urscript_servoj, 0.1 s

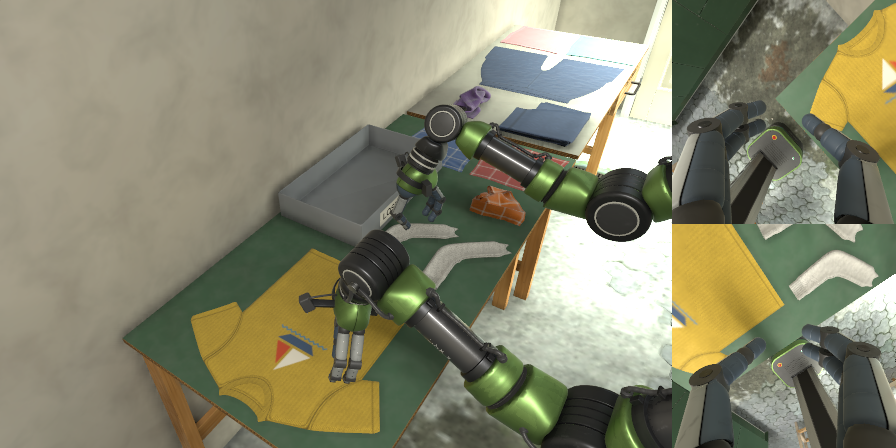R joints -2 39 70 26 -88 123, 718 -171 287, 0 -15 -99, -47 -87 13, 40, tips 0 -29 145, 12 28 146, -12 28 146. L joints 0 24 96 12 -93 128, 639 245 293, 3 33 -94, 64 -73 -24, 39, tips 0 29 145, 12 -27 146, -12 -27 146. Torso joints 771. Base. Camera 315 660 1004, 47 -62 -62, -82 -58 -4
servoj([-0.0367, 0.6782, 1.2197, 0.4465, -1.5363, 2.1438]) # right
rq_move(175) # right
set_thumb([0.000, -0.029, 0.145]) # right
set_index([0.012, 0.028, 0.146]) # right
set_middle([-0.012, 0.028, 0.146]) # right
servoj([0.0020, 0.4179, 1.6686, 0.2162, -1.6218, 2.2392]) # left
rq_move(176) # left
set_thumb([0.000, 0.029, 0.145]) # left
set_index([0.012, -0.027, 0.146]) # left
set_middle([-0.012, -0.027, 0.146]) # left
set_torso([0.771])
set_base([0.000, 0.000, 0.0000])

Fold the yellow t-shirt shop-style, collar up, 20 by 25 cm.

servoj([-0.0093, 0.6787, 1.2614, 0.4647, -1.4997, 2.2899]) # right
rq_move(174) # right
set_index([0.012, 0.028, 0.147]) # right
set_middle([-0.012, 0.028, 0.147]) # right
servoj([-0.0240, 0.4389, 1.6793, 0.2881, -1.5776, 2.4549]) # left
rq_move(175) # left
set_base([0.000, 0.000, 0.0001])
